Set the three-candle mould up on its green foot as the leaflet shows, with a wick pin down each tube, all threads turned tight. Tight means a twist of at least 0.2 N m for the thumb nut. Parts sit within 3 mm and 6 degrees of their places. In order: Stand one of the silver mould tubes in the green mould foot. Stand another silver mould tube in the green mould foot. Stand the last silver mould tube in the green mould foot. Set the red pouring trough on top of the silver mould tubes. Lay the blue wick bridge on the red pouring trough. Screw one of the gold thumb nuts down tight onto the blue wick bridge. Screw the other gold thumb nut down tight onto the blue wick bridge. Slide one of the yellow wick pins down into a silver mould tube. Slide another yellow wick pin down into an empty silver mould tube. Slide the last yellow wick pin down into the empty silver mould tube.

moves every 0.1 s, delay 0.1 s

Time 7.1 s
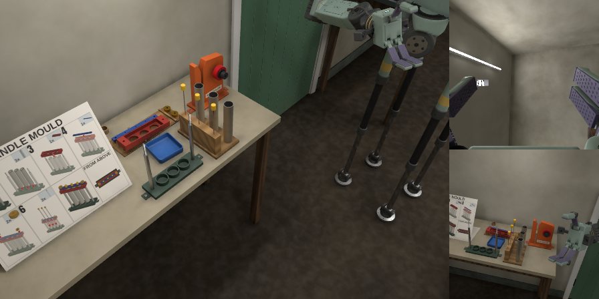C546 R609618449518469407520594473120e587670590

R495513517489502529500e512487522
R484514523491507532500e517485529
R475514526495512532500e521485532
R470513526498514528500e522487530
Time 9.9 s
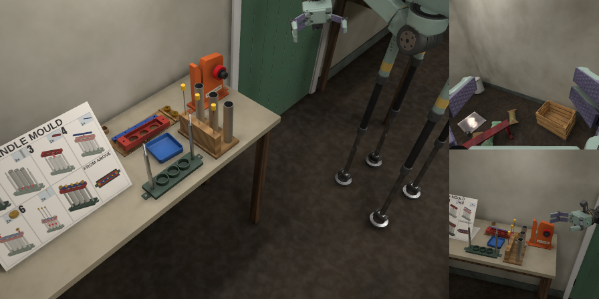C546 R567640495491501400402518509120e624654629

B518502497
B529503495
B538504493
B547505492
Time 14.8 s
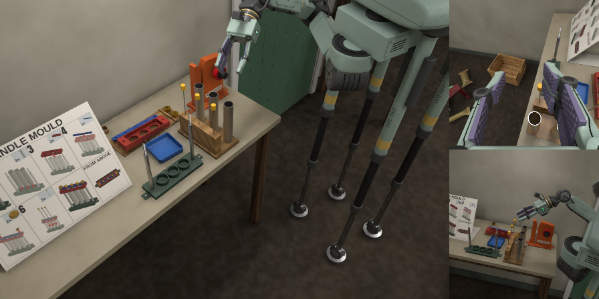C546 R505667492467556424412510546052e585678590

R513539524518505496500
R499500501500500500500
hold
hold
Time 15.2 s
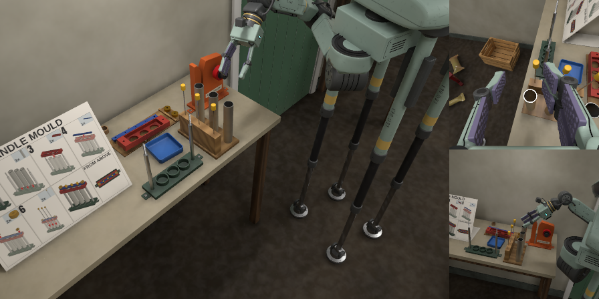C546 R507674497466565432413507549052e588678591

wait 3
R500500500
R500500499 B500501498
R500500498 B500501496
R500500497500499500500 B500502495
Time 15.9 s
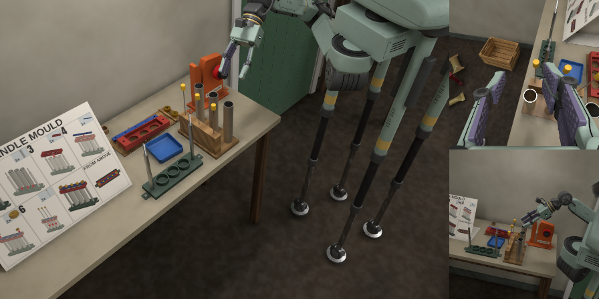C546 R507674497466564431413507549052e588678591

R500500496500498500500 B500502494
R500500495500498500500 B500503492
R501500494500498500500 B500504490
R501500493500498500500 B500505489
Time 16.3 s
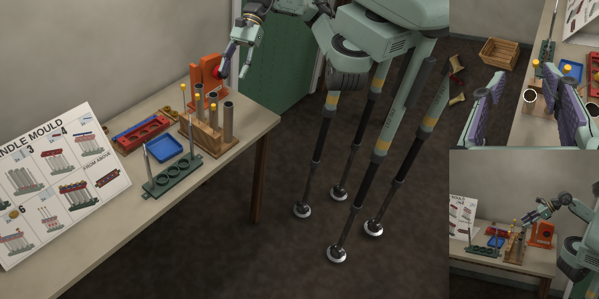C546 R507674497466564431413507549052e588677591

R500500492500498500500 B500505488
R500500492500497500500 B500505486
R500500492500497500500 B500505485
R500500490500497500500 B500506484
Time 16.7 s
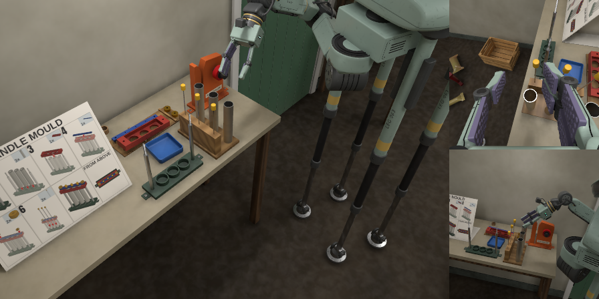C546 R507674497466565432413507549052e589677591

R501500489500496500500 B500507483
R501500489500496500500 B500507482
R500500488500496500500 B500508481
R500500487500496500500 B500508479
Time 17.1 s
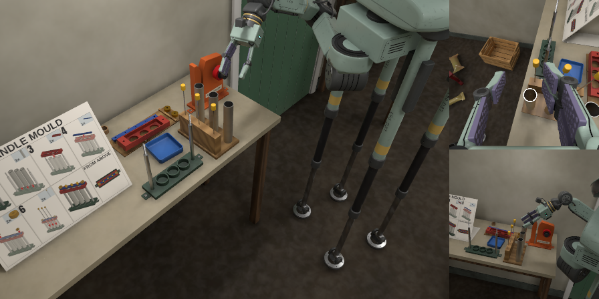C546 R507674497466565432413507549052e589676591

R501500487500496500500 B501508478
R501500487500496500500 B501509478
R501500486500496500500 B500509478
R501499485500495500500 B500509477
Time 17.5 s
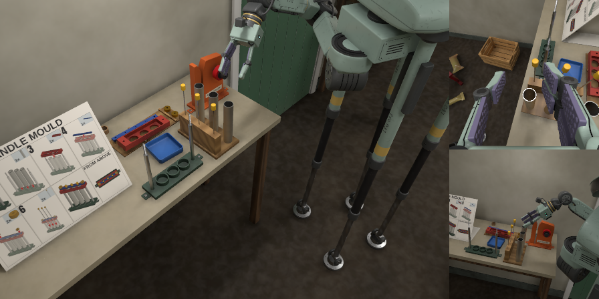C546 R506674497466565432413507549052e589675591

R501499486499495500500 B500509476
R500500486499495500500 B500509476
R501501484500495500500 B500510475
R502500484500495500500 B500510475
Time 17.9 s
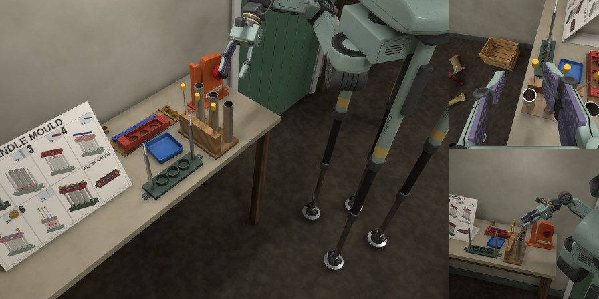C546 R507674497466564431413507549052e590675591

R501500485500495500500 B500510475
R500500485500495500500 B501510475
R500500485500495500500 B501510474
R501500485500495500500 B500510475
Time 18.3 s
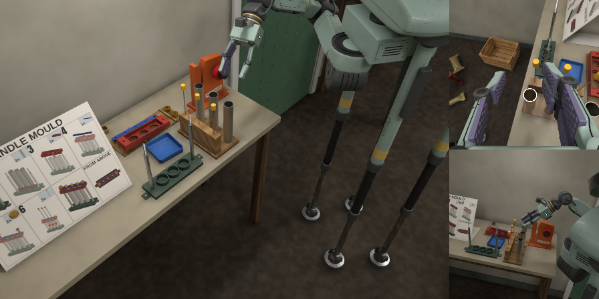C546 R507674497466565431413507549052e590674591

R501500486500495500500 B500509476
R501500485500495500500 B500509475
R500500485500495500500 B500509476
R501500486500495500500 B500509477
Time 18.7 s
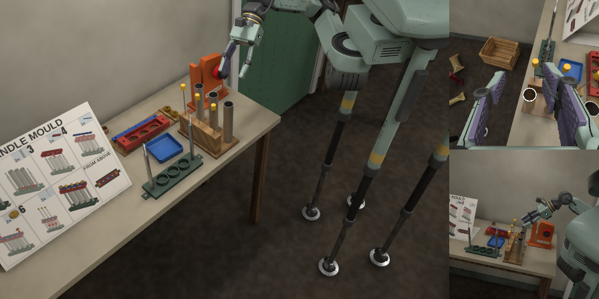C546 R507674498466565432413507549052e591673591

R501500486500496500500 B500509477
R501500486500496500500e491496500 B500509477
R501500487500496500500e490495499 B500509478
R501500488500496500500e490499500 B500508480
